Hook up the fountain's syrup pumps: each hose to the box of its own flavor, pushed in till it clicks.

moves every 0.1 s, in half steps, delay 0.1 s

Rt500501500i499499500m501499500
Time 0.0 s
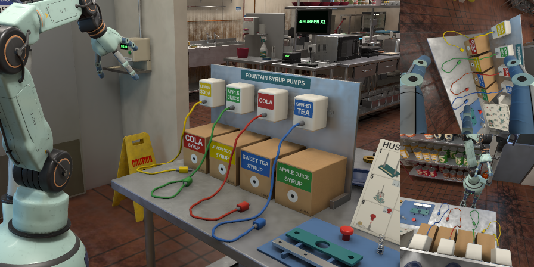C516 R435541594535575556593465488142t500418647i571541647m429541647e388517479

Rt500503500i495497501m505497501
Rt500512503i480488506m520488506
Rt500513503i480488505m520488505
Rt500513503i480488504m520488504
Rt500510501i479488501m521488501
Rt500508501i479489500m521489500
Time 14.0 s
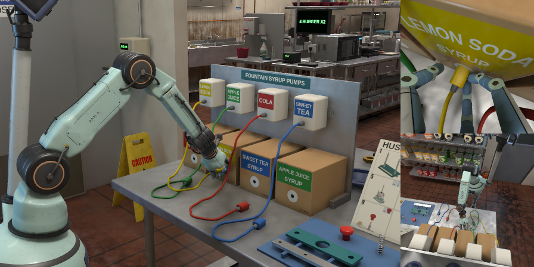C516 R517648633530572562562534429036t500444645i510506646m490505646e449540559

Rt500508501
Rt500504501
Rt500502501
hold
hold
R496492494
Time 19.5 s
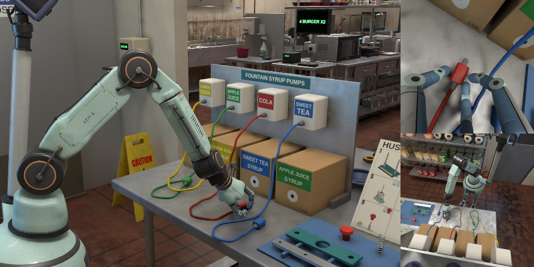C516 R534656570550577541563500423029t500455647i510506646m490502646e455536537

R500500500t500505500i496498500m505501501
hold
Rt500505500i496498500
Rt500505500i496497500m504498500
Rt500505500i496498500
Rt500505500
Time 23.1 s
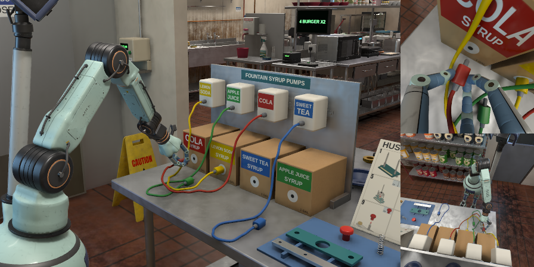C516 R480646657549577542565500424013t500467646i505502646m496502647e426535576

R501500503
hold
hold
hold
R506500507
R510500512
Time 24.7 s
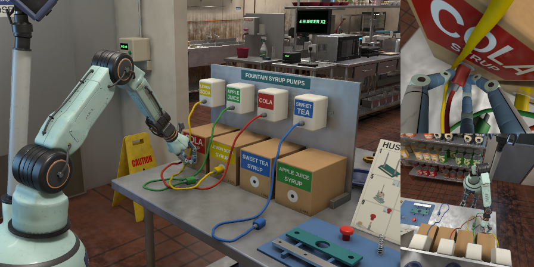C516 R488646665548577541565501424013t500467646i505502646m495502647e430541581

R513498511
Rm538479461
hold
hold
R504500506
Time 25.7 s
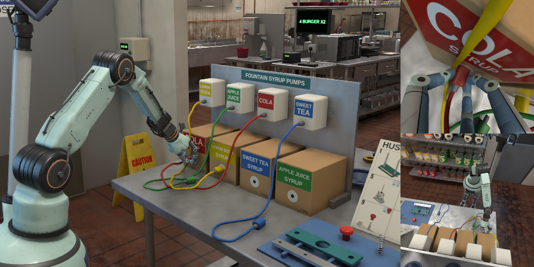C516 R488646665548577542565501424013t500467646i504502646m495502647e430541580

hold
Ri465480464
R497500497t500510496i478488482m525486479
Rt500482500i506504501m494504500
Rt500478499
Rt500477499m495504500
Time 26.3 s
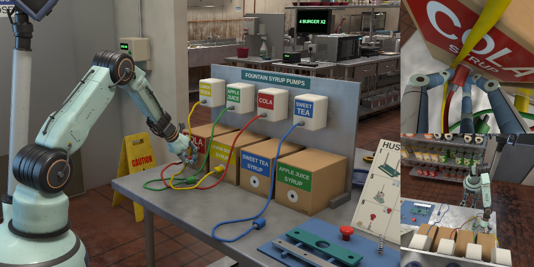C516 R488646665549577541564501424020t500460646i506502646m494502647e429541580

Rt500493500i503502500
Rt500506501
Rt500511502
Rt500509501
hold
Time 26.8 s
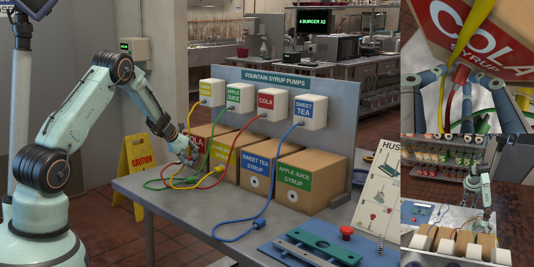C516 R487646665548577542565501424031t500453646i510506646m490505647e429541580

Rt500501500
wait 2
R495492496
R490482488
R481468476
R476458461499496502500
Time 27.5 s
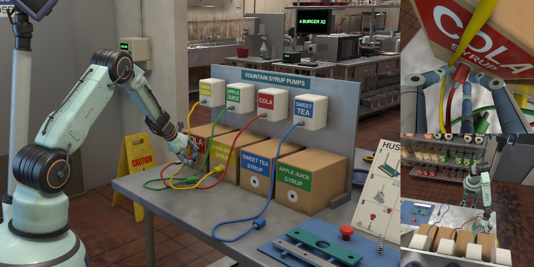C516 R486644663548577542565501424029t500455646i510506646m490505647e428537577

R476456438497492501500
R483462417497488503500
R502474403497488503500
R521486397496490505500
R536498400496492505500
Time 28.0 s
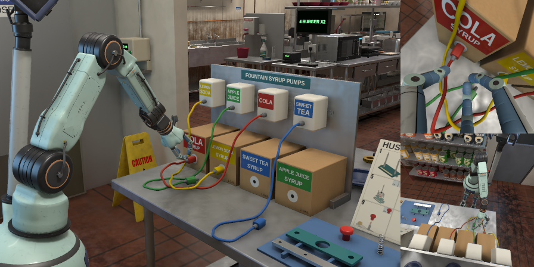C516 R483634643543578544571501430029t500455646i510506646m490505647e424523560

R546504404
R548506405499498502500
R547504406
R548504405
R548504405
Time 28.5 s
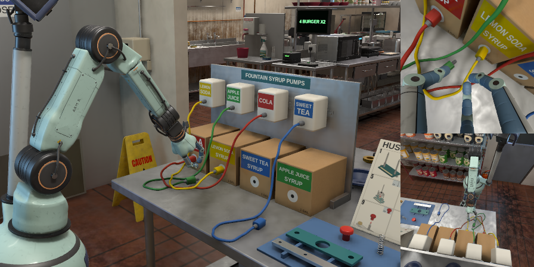C516 R495634617540580545574501432029t500455646i510506646m490505647e427520548

R550504405500500500500
R549504407
R549504407503502499500
R549504407
R549502407501502498500
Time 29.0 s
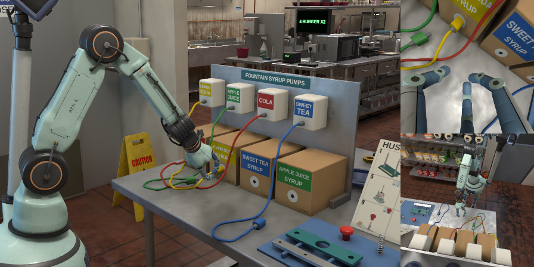C516 R509635591540579546573502432029t500455646i510506646m490505647e432520539

R550502405501502496500
R550504405503502497500
R549504407504500495500
R549504407504500495500
R549506407504500495500
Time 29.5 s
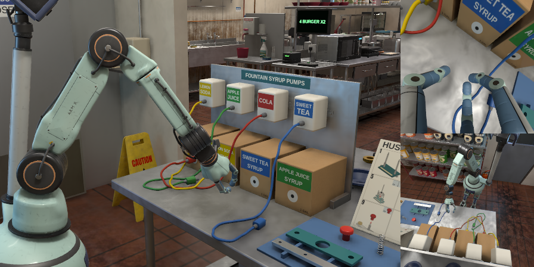C516 R522636565543576548573502432029t500455646i510506646m490505647e440523530

R547510406502498494500
R543514411503498492500
R536516424504498495500
R530516434504498495500
R524516447
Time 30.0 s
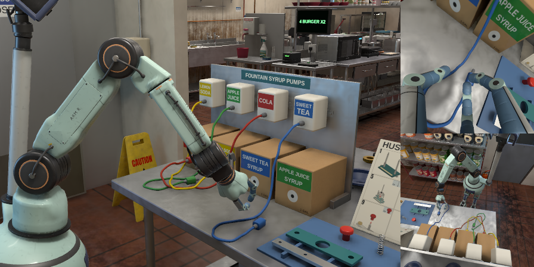C516 R534639542545572552575501433029t500455646i510506646m490505647e449529520

R517514459501498498500
R512510473501498498500
R508506484
hold
hold
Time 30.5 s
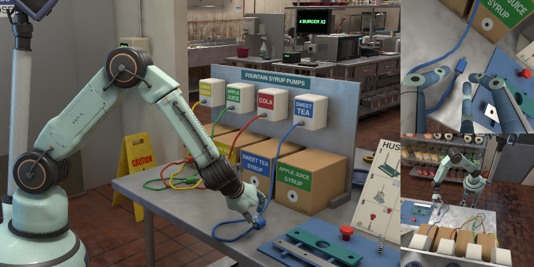C516 R537641533546571553576500435029t500455646i510506646m490505647e453533516

R500500500
hold
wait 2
R504504506
R509512510
R519522518
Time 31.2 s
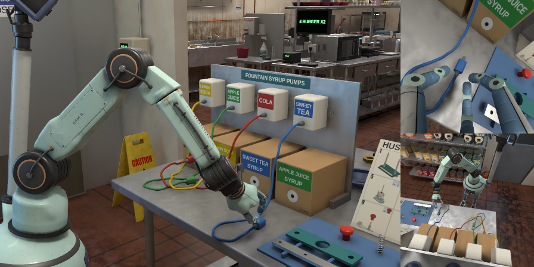C516 R538643534546571553576500434029t500455646i510506646m490505647e454534516

R525530524501500498500
R523538523
R520540520
R512538513
R506534507500498500500
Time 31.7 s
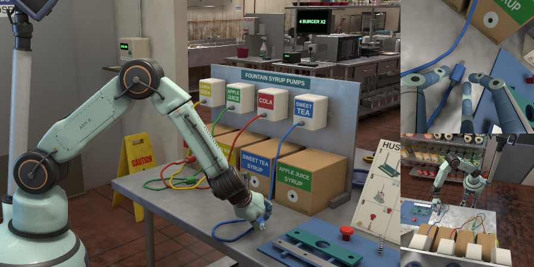C516 R544652540546571554576500435029t500455646i510506646m490505647e461541518

R503522503
R501514503500500500500
hold
hold
Rm500501499
hold
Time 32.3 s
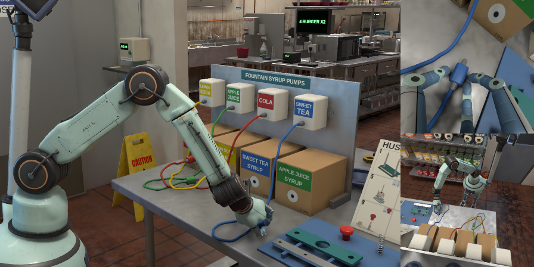C516 R544656540546571554576500435029t500455646i510506646m490506646e463544518

hold
Rt500505500i496498500m503498500
hold
Ri496498500
Rt500505500i496498500m504498500
Rt500505500i496498500m504498500
Rt500505500m504498500
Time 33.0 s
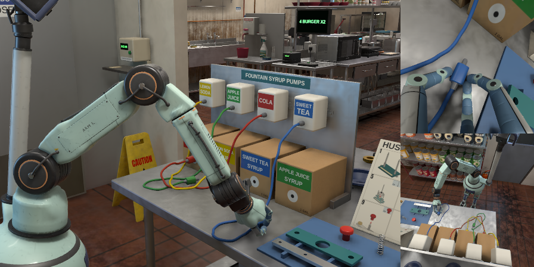C516 R544656540546571554576500435020t500461647i507504647m493504647e463544518

Rt500505500
Rt500506498i490495494m509495494
R498490499t500518494i476487482m523487482
R496478499t500529487i466481466m534481467
R493458502t500531486i464480463m535480464
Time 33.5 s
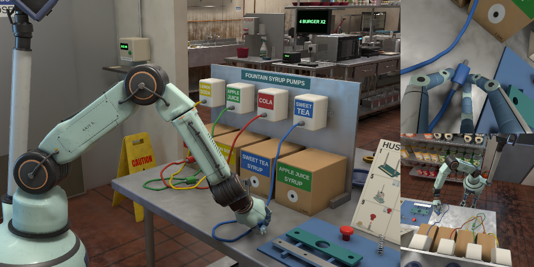C516 R544654540546571554576500435014t500466646i505502647m495502646e462542518

R488442510500502500500t500531486i464480463m536480464
R481442540501504498500
R474454571501506496500
R471468592501508498500
R471482598500508500500
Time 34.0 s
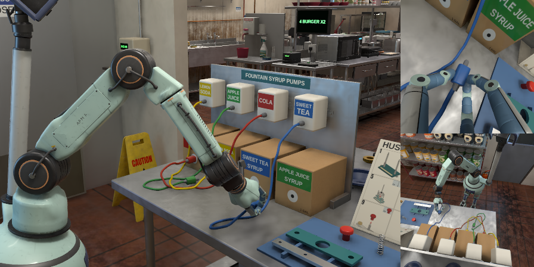C516 R539641551549569552573499432013t500467646i505502646m495502646e451531526

R470494600
R471502598499504502500
R479508597499504502500
R490512592499504502500
R505516580499506502500
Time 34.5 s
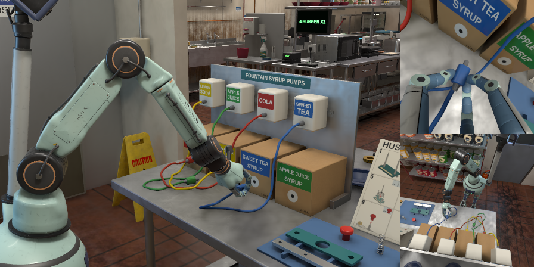C516 R532641578551570549570499428013t500467646i505502646m495502646e447530538

R517520564500506500500
R523520549500506500500
R523516536
R515510523502504501500
R508506514
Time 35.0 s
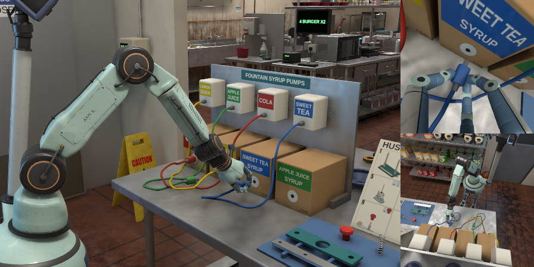C516 R537646592553571546566500425013t500467646i505502646m495502646e451535545

R504502508
R501500503
hold
hold
hold
R504500506501500498500
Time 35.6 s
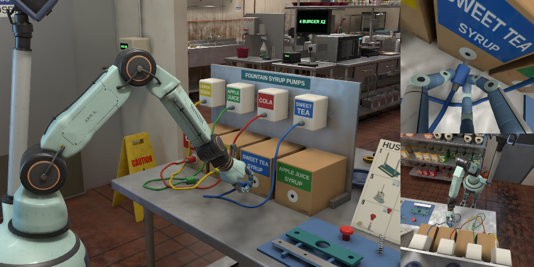C516 R538646594553571546565500424013t500467646i505502646m495502646e452536546

R506502513501498498500
R509502516
R512500513
R513500511
R513500511
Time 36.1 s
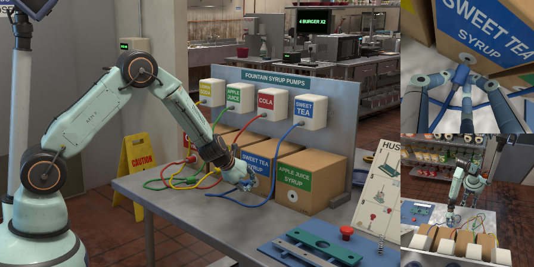C516 R540646597553570547566500425013t500467646i505502646m495502646e453538547

R512498513
R514498514
R518500515
R518502515
R516498514501500498500
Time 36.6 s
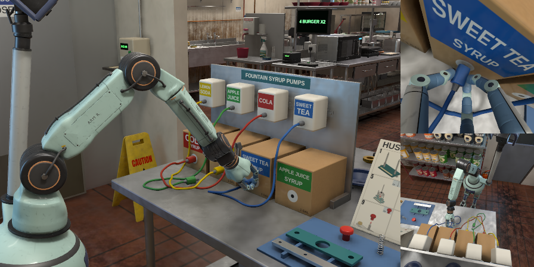C516 R543646600553570547566500425013t500467645i504502646m495502646e455540549

R515500512
Ri465480464
hold
hold
hold
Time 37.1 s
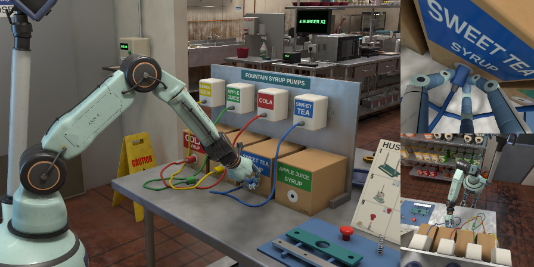C516 R544646601553570547567500425013t500467645i504502646m494502646e455541549

R505500504
R502500501
R500500500
R498500499
R498500499
hold
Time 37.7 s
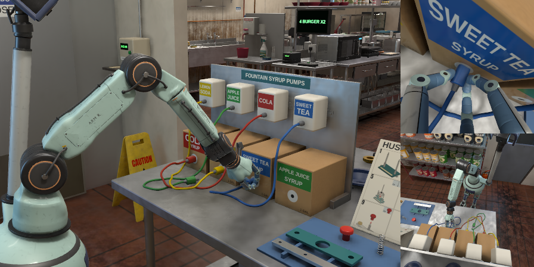C516 R544646601554570547566500425013t500467645i504502646m495502646e455540549

hold
hold
Rt500511496i478488481m522488482
Rt500482499i506504500m495504500
Rt500478499
Rt500477499
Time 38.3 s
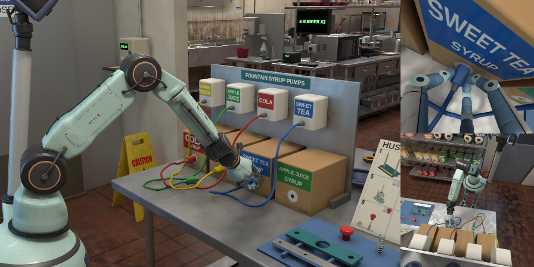C516 R544646600554570547566500425020t500460645i506502646m493502646e455540549

R498498499t500493500
Rt500506502m499501501
Rt500510502
Rt500508501
hold
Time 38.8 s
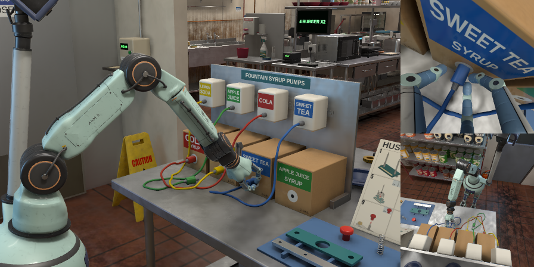C516 R544646600554570547566500425031t500452646i510506646m490506647e455540549

Rt500502500
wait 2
R495492496
R489482490
R478468479
R463458474499504504500
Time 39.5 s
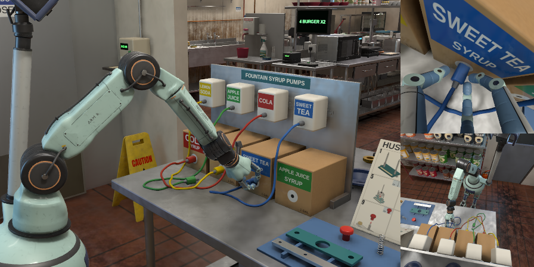C516 R542644599554570547566500425029t500455646i510506646m490506647e452536547

R437456479497512509500
R415464492494518515500
R407478515493518514500
R406490536493518514500
R413500547493516512500
